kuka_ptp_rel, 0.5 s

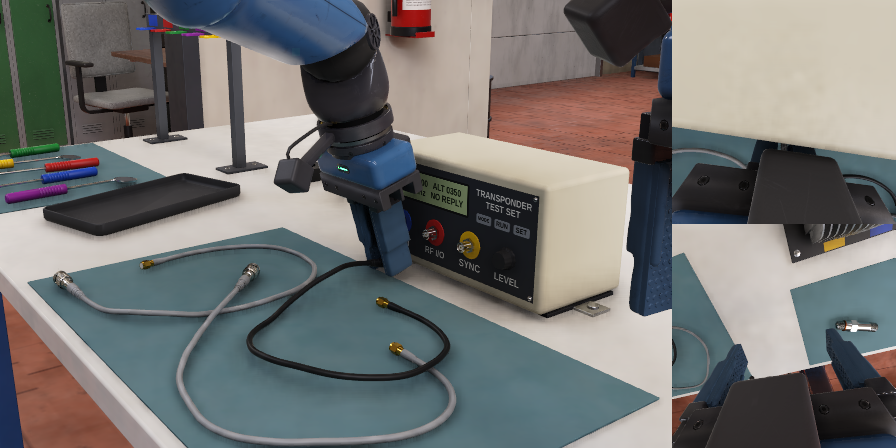R joints -39 21 84 0 -105 39, 454 83 139, 0 0 -100, 0 -100 0, 94. L joints 37 32 41 9 -60 -35, 556 533 16, 27 3 -96, 10 -100 0, 16. Torso joints 831. Base. Camera 137 -112 287, 47 83 -30, 87 -49 -1

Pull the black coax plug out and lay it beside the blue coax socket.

R: PTP_REL {A1 -0.01, A2 -0.10, A3 0.19, A4 0.00, A5 -0.06, A6 0.01}
L: PTP_REL {A1 0.26, A2 -2.40, A3 6.65, A4 -0.28, A5 -4.20, A6 0.48}
L: GRIP(33.7)
